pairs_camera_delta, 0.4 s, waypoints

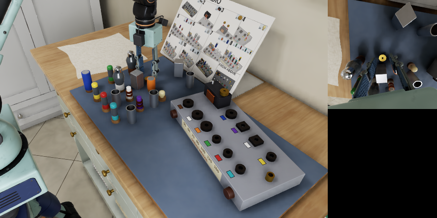R -59 -135 976, 0 75 66, 86 33 -38, 45. Base. Camera 600, 0 -75 -66

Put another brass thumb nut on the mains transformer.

position x=+0 y=+14 z=+12 rotation rx=+0.3 ry=+0.2 rz=+0.4 | base forward=+0 left=+0 turn_left=+0.0
